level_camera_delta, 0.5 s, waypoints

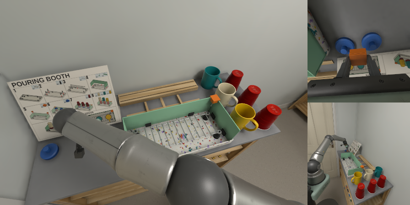R -259 565 289, -7 94 33, -98 0 -22, 37. Base. Camera 682, -1 78 62, 100 1 0

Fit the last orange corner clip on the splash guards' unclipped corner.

R553476525499568500497 B500500500
